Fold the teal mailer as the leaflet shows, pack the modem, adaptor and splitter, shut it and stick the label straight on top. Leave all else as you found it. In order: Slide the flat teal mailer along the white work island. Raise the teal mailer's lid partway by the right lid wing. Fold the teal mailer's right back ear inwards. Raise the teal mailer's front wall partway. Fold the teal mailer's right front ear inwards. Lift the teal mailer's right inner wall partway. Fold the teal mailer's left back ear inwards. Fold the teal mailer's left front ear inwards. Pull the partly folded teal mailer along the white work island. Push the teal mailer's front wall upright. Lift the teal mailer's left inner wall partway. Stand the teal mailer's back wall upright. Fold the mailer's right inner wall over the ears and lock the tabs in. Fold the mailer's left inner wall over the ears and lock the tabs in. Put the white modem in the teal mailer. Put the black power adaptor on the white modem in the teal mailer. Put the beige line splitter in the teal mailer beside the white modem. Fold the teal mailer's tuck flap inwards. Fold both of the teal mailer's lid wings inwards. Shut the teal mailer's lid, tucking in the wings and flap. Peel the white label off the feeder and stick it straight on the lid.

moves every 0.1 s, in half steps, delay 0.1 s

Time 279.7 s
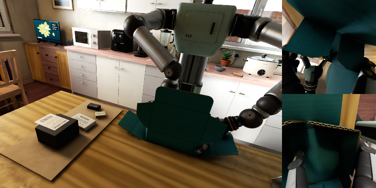C525 R540616404506598517532481593126t500425645i523573646m500575646r477574647e492503435 L571608382424560524489524403126t500592633i523404632m500411637r477413637e675509389

hold
R501508514t500511504m500499500
R500502516
R502490518t500510504
R504474520t500509503
R504454520t500501500
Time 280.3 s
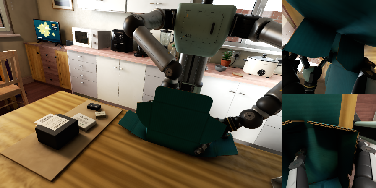C525 R540615407507598520531479593124t500432648i523574647m500574646r477574646e491502436 L570608382424560525488525404126t500592634i523403632m500410637r477413638e674509389

R504442518t500493497
R502444516t500491497
R501454514
R499474508
R500490504
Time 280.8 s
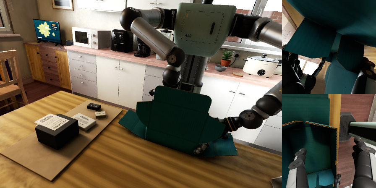C525 R541601410507597521531477592126t500425646i523574647m500574646r477574646e487495437 L570608382424560526487525404126t500592634i523403632m500410637r477413638e674509389

hold
hold
R497486506t500502500i500498500m500498500r500498500
R495472510500502500500t500505500i500495500m500494500r500495500
R487464511500510498500r500495500
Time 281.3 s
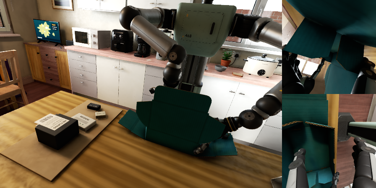C525 R541599411507597522531477592126t500426645i523572647m500572647r477572647e486493438 L570608382424560526487525404126t500591634i523403632m500410637r477413638e674509389

R474464516501516494500t500504500i500496500m500495500r500495500
R458474516503524490500t500503500i500496500m500495500r500495500
R446486517503532488500t500503500i500496500m500495500r500495500
R442494517503534488500i500496500m500495500r500496500 Lt500496503i500506504m500502501
R440494516503534488500t500503500i500496500m500495500r500496500
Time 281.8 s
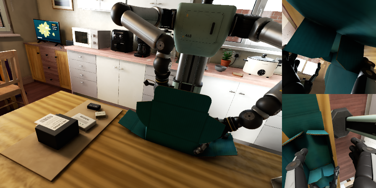C525 R532592415519596520549473583113t500432646i523565647m500563647r477564647e471492451 L570608382424560526487525404126t500592634i523403632m500410637r477413638e674509389

R440494516505534488500i500496500m500495500r500496500
R442496517505534488500t500503499i500496500m500495500r500496500e454502566
R444496517503534488500t500504499i500496500m500495500r500496500e456504562
R442494519503536488500t500504500i500496500m500495500r500496500e457504568
R444496517503534488500t500504500i500496500m500495500r500496500
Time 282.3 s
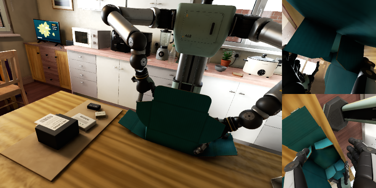C525 R516591419535592515569464562101t500437645i523559647m500555647r477558647e457493470 L570608383424560526487525404126t500592634i523404632m500411636r477413638e674509389

R449500513503534488500t500504500i500496500m500495500r500495500
R451502509503534488500t500505500i500496500m500495500r500495500
R455506506503534488500t500505500i500496500m500495500r500495500
R459510504503534488500t500504500i500496500m500495500r500495500
R462510502503536488500t500504500i500496500m500495500r500495500
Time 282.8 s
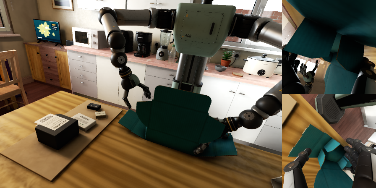C525 R503591421548587504581454536088t500443645i523553647m500548647r477551647e451497486 L570608383424560526487525404126t500592634i523404632m500411636r477413638e674509389

R464510501503534488500t500505500i500496500m500495500r500495500 L500510504
R464512501503534488500t500505500i500496500m500495500r500495500
R464512501503534488500t500505500i500496500m500495500r500495500
R464512503503534488500t500505500i500496500m500495500r500495500
R466512503503534488500t500505500i500496500m500495500r500495500
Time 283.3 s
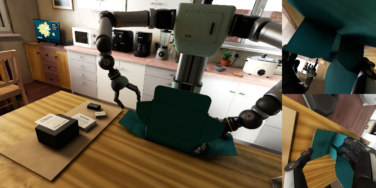C525 R493594421557582489582444507075t500448645i523547647m500541647r477544647e448500498 L570608383424560526487525404126t500592634i523404632m500411636r477413638e674509389

R464512501503534488500t500505500i500495500m500495500r500495500
R466510501503534488500t500505500i500495500m500495500r500495500
R466512503503534488500t500504500i500495500m500495500r500495500
R468514501503532490500t500504500i500495500m500495500r500495500
R474516502503530490500t500504500i500495500m500495500r500495500
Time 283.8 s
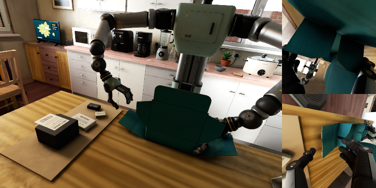C525 R483598421559576473573435479061t500455645i523540647m500534647r477536647e448503507 L570608383424560526487525404126t500592634i523404632m500411636r477413638e674509389

R484520498501524492500t500505500i500495500m500495500r500495500
R490524497501518494500t500505500i500495500m500495500r500495500
R494526497502514496500t500505500i500495500m500495500r500495500 Lt500496503m500503502
R496528498502514496500t500505500i500495500m500495500r500495500e503508494
R496528498500514496500t500505500i500495500m500495500r500495500
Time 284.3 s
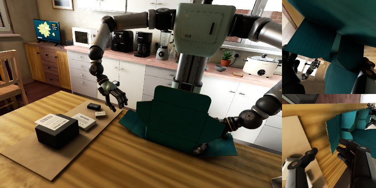C525 R479604420558573463564432464048t500461645i523533647m500526647r477529647e448506509 L570608383425560526487525404126t500592634i523404632m500411637r477413638e674509389

R496526498500512496500t500505500i500495500m500495500r500495500
R498526500500512496500t500505500i500494500m500495500r500495500
R498524500500512496500t500506500i500494500m500495500r500495500
R498518500500508498500t500506500i500494500m500495500r500495500
R498510498500506498500t500506500i500494500m500495500r500495500
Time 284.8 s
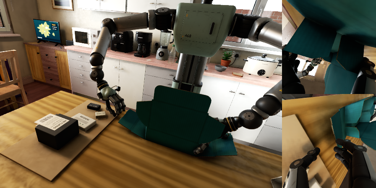C525 R478612420556571457556429457034t500468645i523525647m500519647r477522647e449509509 L570608383424560526487525404126t500592634i523404632m500411637r477413638e674509389

Rt500506500i500494500m500495500r500495500
Rt500506500i500494500m500495500r500495500
Rt500506500i500494500m500495500r500495500
Rt500506500i500494500m500495500r500495500
Rt500506500i500494500m500495500r500495500
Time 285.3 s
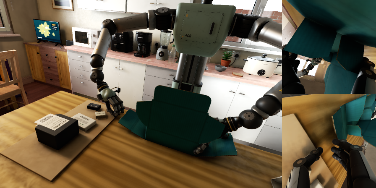C525 R478613419556571456555429456018t500476645i523516647m500512647r477515647e449510509 L570608383424560526487525404126t500592634i523404632m500411637r477413638e674509389

Rt500506500i500494500m500495500r500494500
Rt500506500i500494500m500495500r500494500
Rt500506500i500494500m500496500r500494500
Rt500506500i500494500r500495500
Rt500506500
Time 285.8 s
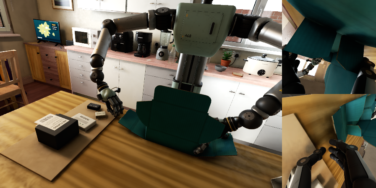C525 R478613419556571456555429456003t500484645i523508647m500505647r477507647e449509509 L570608383424560526487525404126t500592634i523404632m500411637r477413638e674509389

R502500502t500506500
R504504502t500506500
R506506501498498498500t500504499i500499499
R508506501t500509496i500495498m500495498r500495498
R508504501498498498500t500511494i500494497m500493497r500494497
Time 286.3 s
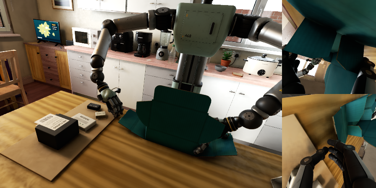C525 R478614419557570456554428457000t500490646i523504647m500505647r477504647e449510508 L570608383424560526487525404126t500592634i523404632m500411637r477413638e674509389

R506504501498498498500t500504498i500499499m500497498r500499499
R504502500t500502499
Ri500502501
R502500502t500501499m500496499
hold
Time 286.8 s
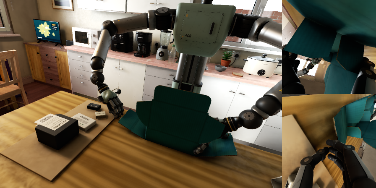C525 R479615419558569456554427458000t500492644i523502646m500506647r477502645e450511508 L570608383424560526487525404126t500592634i523404632m500411637r477413638e674509389

hold
R504502498498498500500m500497499
R513506495496494496500
R521502492495490491500t500503499
R527490489493486489500
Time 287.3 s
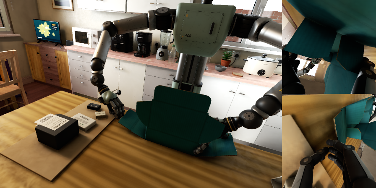C525 R482615418562566457553425462000t500491644i523502646m500506647r477502645e450513505 L570608383424560526487525404126t500592634i523404632m500411637r477413638e674509389

R529474489491484487500
R531458487489480485500
R538450485491478485500t500502499
R540452484495476487500
R536458485497478492500
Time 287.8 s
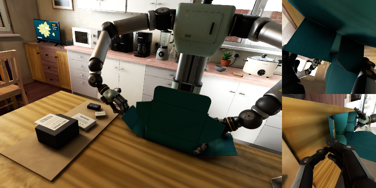C525 R490605414577554465549416478000t500491645i523502646m500505647r477502646e451512499 L570608383425560526487525404126t500593633i523403632m500410637r477413638e674509389

R529470489498484496500
R519482494500490498500
R510492499500494500500 Lt500494504i500508505
Rt500502499
Rm500498499 Li500507504
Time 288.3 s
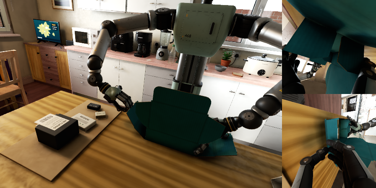C525 R494601413581552472549415482000t500491644i523502646m500505647r477502646e451511495 L570608383425560526487525404126t500594633i523404632m500411637r477413638e674509389

Li500505503
Lm500502501
hold
R510498499t500500499i500503500m500500499r500503500
R525498492500502500500t500494500i500510501m500506500r500509501
R547500486t500488500i500516501m500513500r500516501
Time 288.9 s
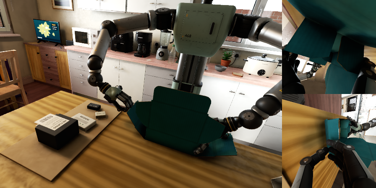C525 R495600412580552472549415482000t500490644i523503646m500506647r477503645e451512495 L570608383425560526487525404126t500593633i523405633m500411637r477413638e674509389

R566502480500502502500t500488501i500515501m500513500r500516501e505508486
R573500477m500512500 Lt500494504i500503502
R575500477i500505500m500507500
R568500478500502500500m500502500r500503500
R560502482500502502500r500501500
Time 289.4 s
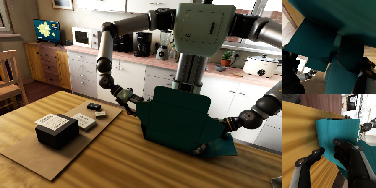C525 R513601406580553471549415481025t500478645i523520647m500521646r477520647e453515491 L570608383424560526487525404126t500593634i523405633m500411637r477413638e674509389

R544502486501502508500
R531502491502500516500
R525502494504500524500
R518502498505500529500i500503501m500502501
R514502499505502533500i500504502
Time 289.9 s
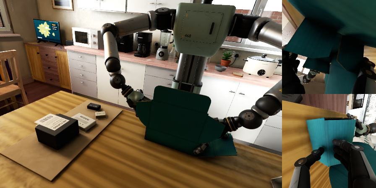C525 R522602403571564471560423479024t500478645i523517645m500520646r477520646e454513487 L570608383424560526487525404126t500592634i523405633m500411637r477413638e674509389

R512504501501502534500i500505502
R512504503497502534500i500506503e502484480
R510504503495504534500e502484480
R508504505493506533500i500504502
R508506505491506533500i500502501
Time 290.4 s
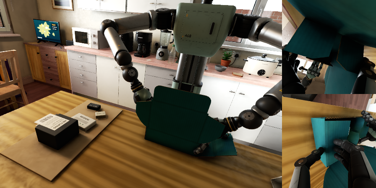C525 R524602403548582469580444478025t500478645i523522647m500521647r477520646e454509483 L570608383424560526487525404126t500592634i523405633m500411637r477413638e674509389

R508506505489506533500
R506506505487506533500i500499500
R506506503485506531500
R504508502487508531500i500498500
R504512502493510531500i500497499
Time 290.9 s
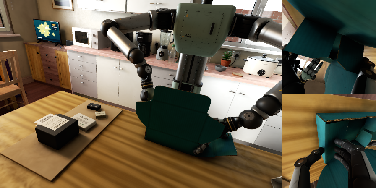C525 R525604403522588457592467478026t500477645i523524648m500521647r477520646e456511478 L570608383424560526487525404126t500592634i523405633m500411637r477413638e674509389

R504518500501510530500i500496499
R502524498508510525500i500495499
R500530498516510522500t500501499
R500532498520510518500i500495499
R500532496521508516500
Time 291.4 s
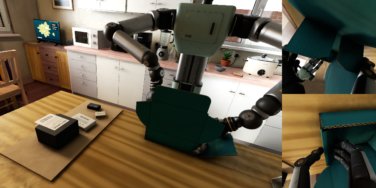C525 R526609403498592462594489469026t500477645i523522647m500521647r477521646e467514461 L570608383424560526487525404126t500592634i523405633m500411637r477413638e674509389

R498528498517506514500i500495499
R498522500513504509500t500503500
R498514502510502505500t500502500i500498500m500499500
Rt500504499m500497499r500498500
Rt500507498i500497499m500495499r500496499
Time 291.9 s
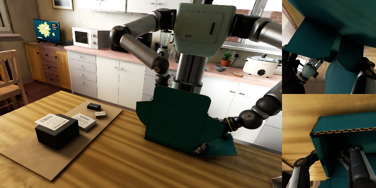C525 R526614402489596474593501464026t500477645i523520647m500520647r477520646e474516454 L570608383424560526487525404126t500592634i523404633m500411637r477413638e674509389

Rt500506498i500497499m500497499r500497499
Rt500504499
Rt500512496i500493498m500494498r500495499
Rt500522491i500487496m500488496r500490497
Rt500530485i500482494m500484494r500486495 Li500503502m500503502
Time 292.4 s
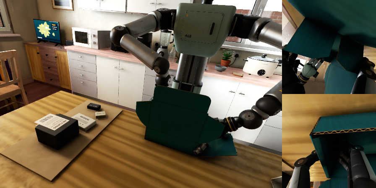C525 R526615402488596474593501464020t500479644i523520646m500518646r477515645e474516454 L570608383424560526487525404126t500592634i523404633m500411637r477413638e674509389

hold
R498500502498498496500t500529485i500483494m500485495
R493500505495496489500r500489496
R493500507492494483500t500527486e460492544
R495498506490492477500i500489496m500489496r500489496e457492554
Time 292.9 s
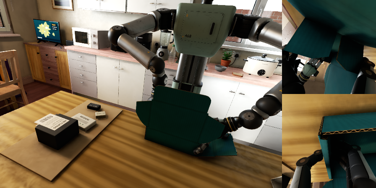C525 R524615403495595471594494466004t500488641i523510644m500510644r477510643e468516460 L570608383424560526487525404126t500592634i523404632m500411637r477413638e674509389

R496498504491492473500t500522488i500490496m500489496r500489496
R496498502491492473500t500521489i500489496
R494498501490490475500t500521489i500488495m500488495r500488495
R494500501490492475500i500486494r500487494
R496500502492494481500
